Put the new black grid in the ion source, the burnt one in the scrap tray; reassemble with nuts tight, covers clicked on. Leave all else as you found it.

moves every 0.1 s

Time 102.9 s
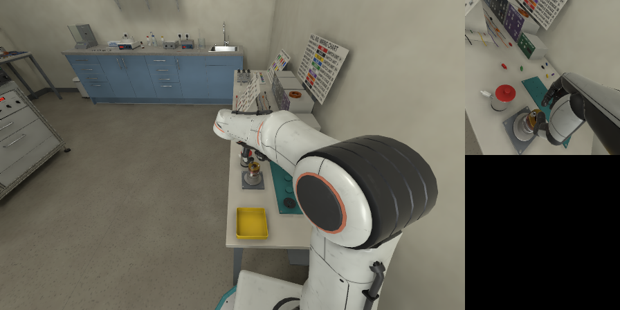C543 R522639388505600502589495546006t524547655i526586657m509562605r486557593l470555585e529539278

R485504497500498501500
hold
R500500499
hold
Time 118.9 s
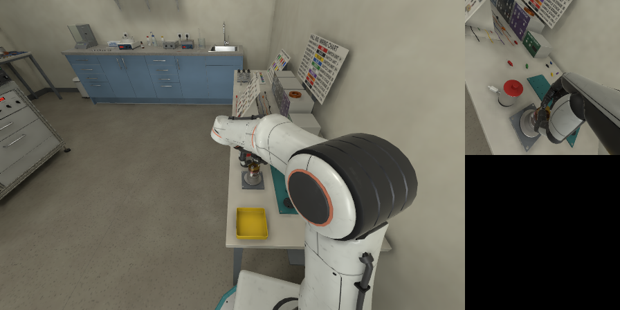C543 R520645389504600502588496547000t525553653i526581656m509561601r486557590l470555582e528540280

Ri501491496m500500495r500500496l501501496
Rr500500496
Rm500500496r500501496l500501497
Rm500500496r499501496l500501497
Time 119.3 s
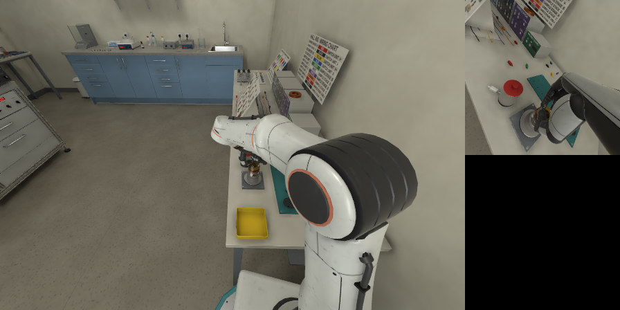C543 R520645389504600502588496547000t525553653i526581656m509562596r486557585l471557577e528540280

hold
R500498499m500500496r499501496l500501497
R500496499
R500496499m500501497r500502498l500501498
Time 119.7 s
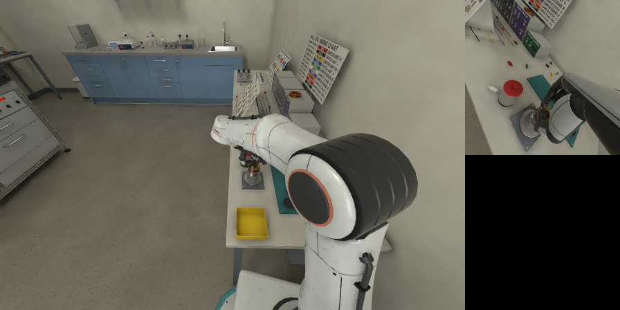C543 R520645389504600502588496547000t525553653i526581656m509562591r486558581l469558574e528540280

R500495498
R500495498m500502498r500502499l500501499
R501492499500501500500
R504489501500502500500
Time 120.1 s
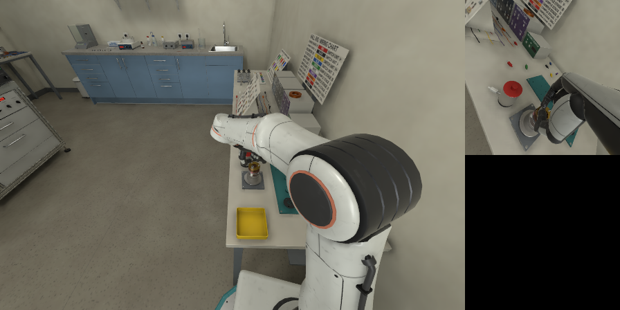C543 R520643389504600502588496547000t525553654i526581656m509564589r486560580l469559573e528540279

R511487504500504500500
R520489508500506500500
R529495512500508500500
R537501516500510500500
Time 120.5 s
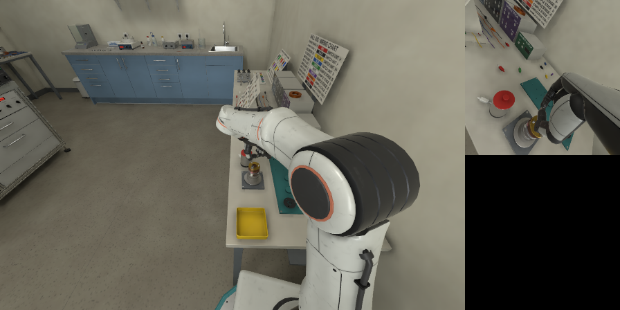C543 R528639393504600501592496539000t525553654i526581656m509564588r486560580l469559572e530541282

R541512518500513500500
R541526518500515500500
R537538516501516500500
R531544514501516499500
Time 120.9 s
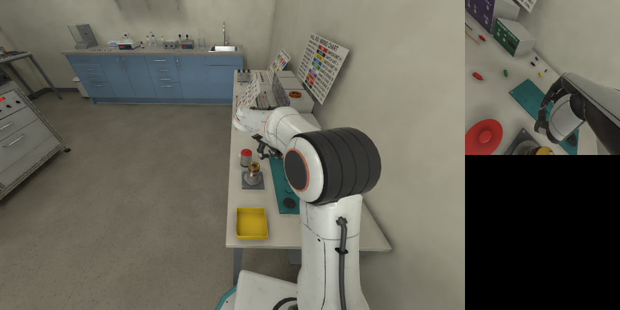C543 R544649401503600500598497518000t525553654i526581656m509564588r486560580l469559572e531547295

R527545511501514499500
R522540509501512499500
R516529506501509499500
R511520503501506499500
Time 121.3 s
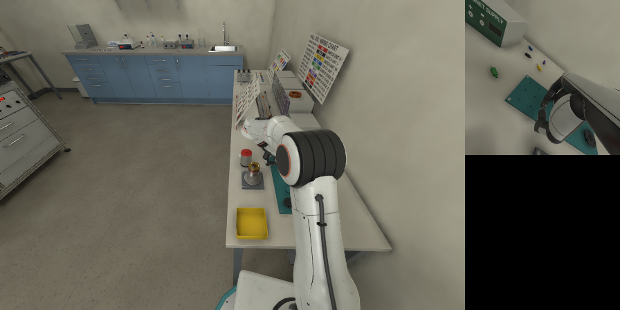C543 R554667405504600499600496500000t525553654i526581656m509564588r486560580l469559572e532557308

R506513501501503500500
R503511500
R501507500
hold
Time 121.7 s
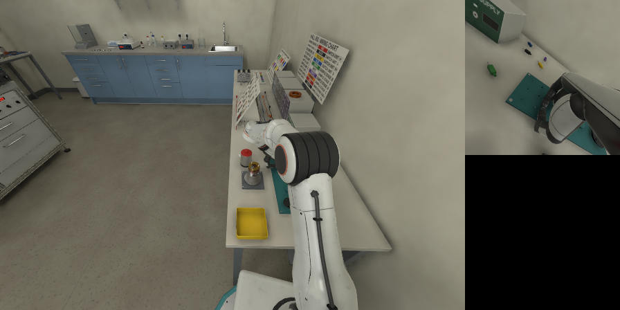C543 R556672406504600500600496497000t525553654i526581656m509564588r486560580l469559572e532560311

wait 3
R500500499
hold
hold
Rt501503499i501496498
R500499498t500500501i500499500
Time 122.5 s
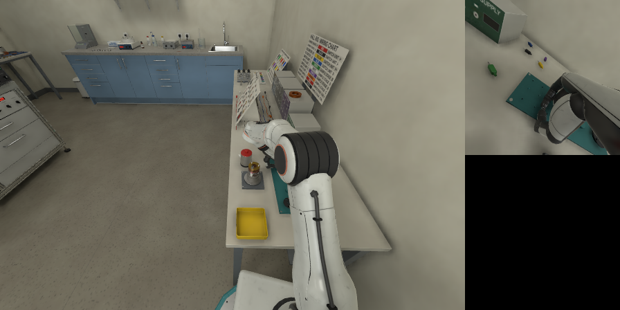C543 R556672406504600500600496497000t525552654i526581656m509564588r486560580l469559572e532560311

Rt500499500i500501500
Rt500499500i500502500
Rt500498499i500502500
Rt500497499i500503500
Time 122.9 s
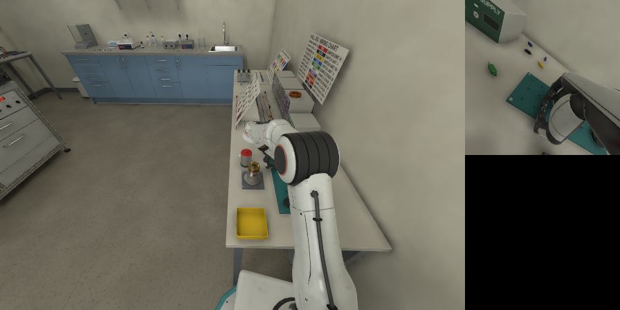C543 R555672406504600500600496497002t525550654i526583656m509564588r486560580l469559572e532559311

Ri499503500
Rt500499500
Ri499502500
hold
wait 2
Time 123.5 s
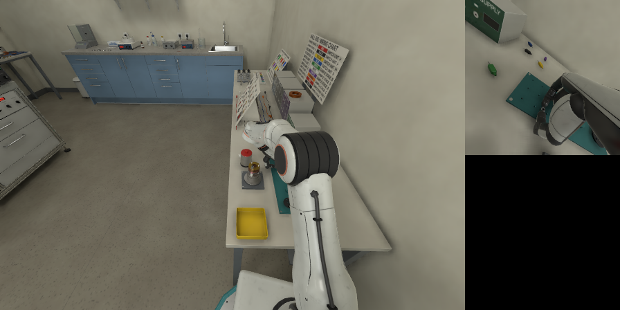C543 R555672406504600500600496497005t525548654i525586656m509564588r486560580l469559572e532559311

R501496499
R501490499i500499500
R499484498500501500500m500498506r500500504l501498503
R495481496500503500500i500500501m500497510r500498505l501497505
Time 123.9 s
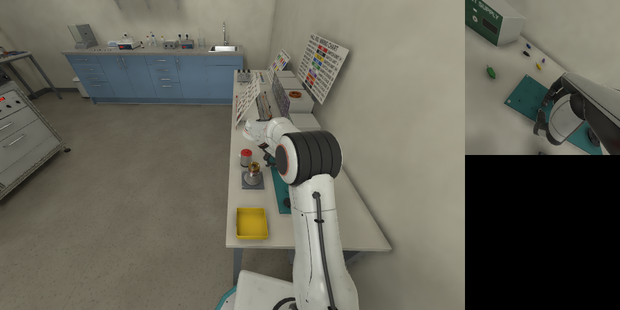C543 R555667405504600500600496496004t525548654i525585656m509562592r486560582l469558574e532558310

R490476493500505500500t500499501m500499512r500496506l501497508
R485469490500508500500m500500509r500498507
R482462487500511500500m500500503l500500504
R478458484499513500500i500500499m500500503r500500506l500500502
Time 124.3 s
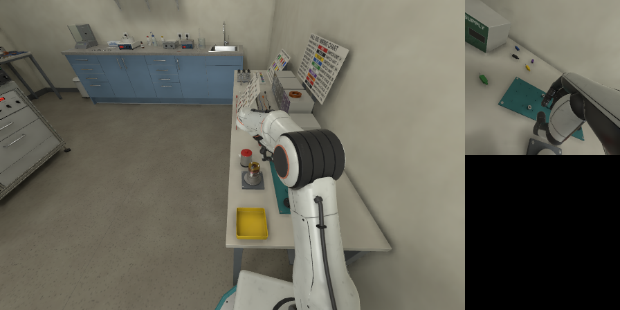C543 R548653401505600500598496483005t525547655i525586657m509561602r486557590l469556581e530555306

R473460481499513500500m500500503r500500503l501500502
R468465478499514501500r500500503l501500502
R463474475499514501500l501500502
R460486474499514501500
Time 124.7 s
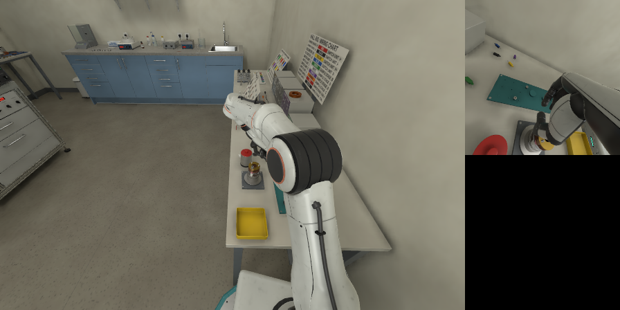C543 R533639391504600500593496463005t525547655i525586656m509561605r486557593l470556584e526553302

R460494474498513500500r500500501
R466500477498512500500l500500501
R473503481499510501500
R481504486
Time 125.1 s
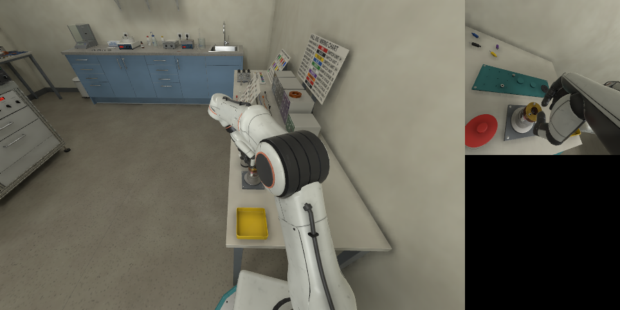C543 R519639383504600499586496448005t525547655i525586656m509561605r486557594l470556585e522554302

R490504492499502501500
R497502496
hold
hold
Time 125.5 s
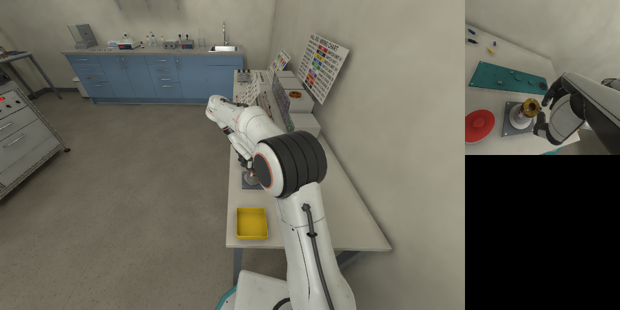C543 R517640381504600498585496448005t525547655i525586656m509561605r486557594l470556585e521554301

hold
R504504498
R508508497
R507509499
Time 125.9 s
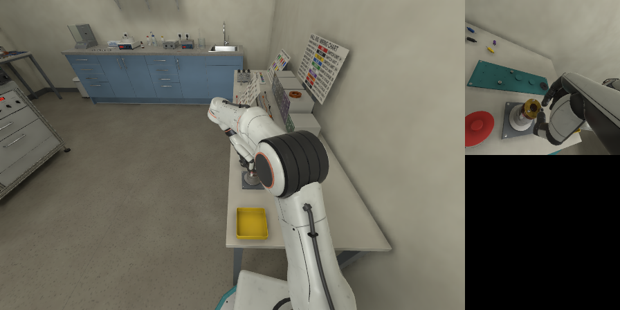C543 R519643381504600498585496448005t525547655i525586656m509561605r486557594l470556585e521554301

R505508500
R507506498
R510502494
R505499493
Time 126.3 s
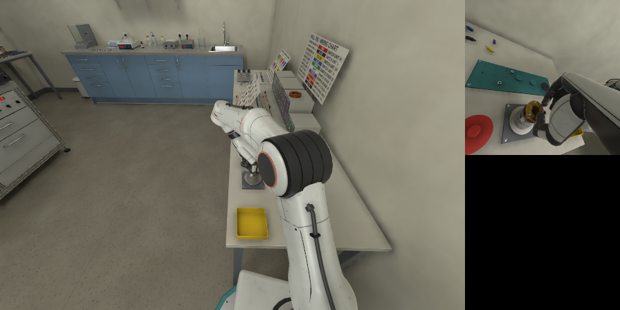C543 R522645380504600498585496448008t525544656i525586656m509561605r486557594l470556585e522553301

R499499493
R497499491
R498499489t498504498
R501499488t497505498
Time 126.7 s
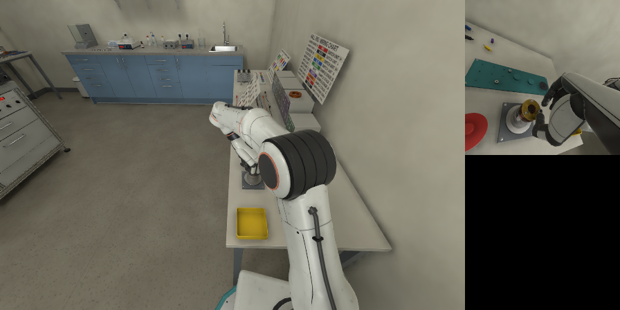C543 R521645377504600498585496448009t525543656i525586656m509561605r486557594l470556585e522552299

R504499489t498507498
R503499490t499507498
R499499492t500509497
R485499503
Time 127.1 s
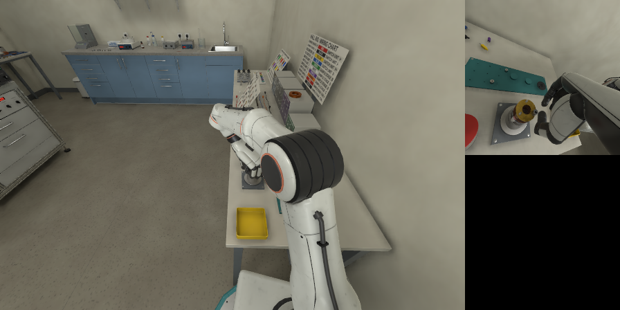C543 R520645375504600498585496448002t523551653i525587656m509561605r486557594l470556585e523550297

R474499514t501499500
R484500515t501497501
R501500509t501496501
R510499505
